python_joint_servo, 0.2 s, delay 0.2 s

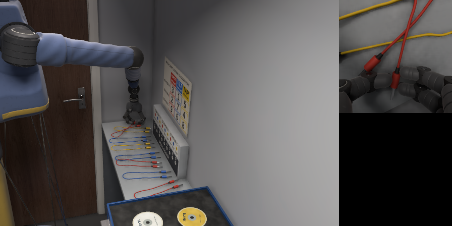R joints 78 -11 -124 59 -54 2 31, 772 240 3, 5 3 -100, -69 72 -1, 10, tips 0 -17 159, 15 16 160, -15 15 160. Torso joints 945. Base. Camera -64 -1661 1144, 45 77 -45, 88 -48 6
arm.servo_j([1.356, -0.187, -2.165, 1.034, -0.940, 0.039, 0.549])
arm.gripper.move(0.010)
arm.move_thumb(0.000, -0.017, 0.159)
arm.move_index(0.015, 0.016, 0.160)
arm.move_middle(-0.015, 0.015, 0.160)
torso.move(0.945)
base.move(0.000, 0.000, 0.000)

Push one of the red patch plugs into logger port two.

arm.servo_j([1.367, -0.188, -2.177, 1.047, -0.931, 0.045, 0.564])
arm.gripper.move(0.000)
arm.move_thumb(0.000, -0.013, 0.156)
arm.move_index(0.015, 0.013, 0.158)
arm.move_middle(-0.015, 0.010, 0.158)
torso.move(0.946)
